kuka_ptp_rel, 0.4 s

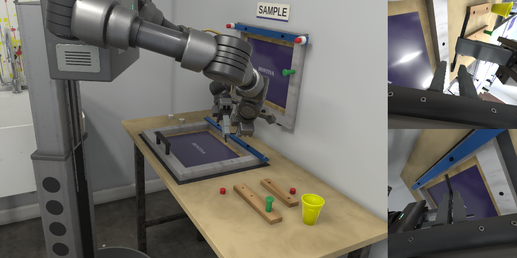R joints 78 5 -114 75 -27 13 -26, 508 104 115, -11 63 -77, 13 -76 -64, 5. L joints 53 45 -86 104 -30 -2 141, 463 103 111, 13 -76 -64, 11 -63 77, 22. Torso joints 877. Base. Camera 414 -1086 602, -6 93 -37, 100 7 3

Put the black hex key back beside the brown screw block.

R: PTP_REL {A1 0.01, A2 -0.02, A3 0.01, A4 0.06, A5 -0.02, A6 -0.08, A7 0.03}
R: GRIP(0.0)
L: PTP_REL {A1 1.60, A2 4.22, A3 0.55, A4 3.59, A5 -2.25, A6 0.86, A7 -0.03}
L: GRIP(40.4)
